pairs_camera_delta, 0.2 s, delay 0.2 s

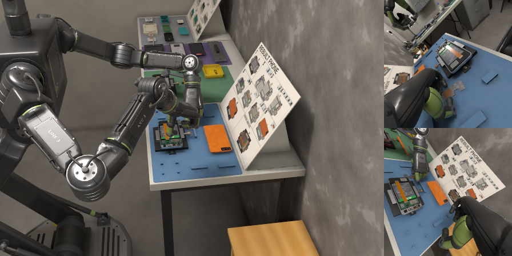R -28 15 1268, 1 83 56, 79 -36 51, 25, tips 17 19 107, 17 74 108, 6 43 74, -10 41 66, -22 40 59. L -13 -20 1579, 1 83 56, 2 -56 83, 15, tips 17 -26 106, 17 -68 107, 7 -44 75, -10 -40 66, -21 -39 60. Base. Camera 868, -1 -83 -56

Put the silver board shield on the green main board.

R: position x=+0 y=+0 z=+0 grip=+1 thumb thumb_x=+0 thumb_y=+0 thumb_z=+0 index index_x=+0 index_y=+0 index_z=+0 middle middle_x=+0 middle_y=+0 middle_z=+0 ring ring_x=+0 ring_y=+0 ring_z=+0 little little_x=+0 little_y=+0 little_z=-1 | L: position x=+0 y=+5 z=+3 rotation rx=+0.0 ry=+0.0 rz=+0.0 grip=+1 thumb thumb_x=+0 thumb_y=+0 thumb_z=+0 index index_x=+0 index_y=-1 index_z=+1 middle middle_x=+0 middle_y=+0 middle_z=-1 ring ring_x=+0 ring_y=+0 ring_z=-1 little little_x=+0 little_y=+0 little_z=+0 | base forward=+0 left=+0 turn_left=+0.0
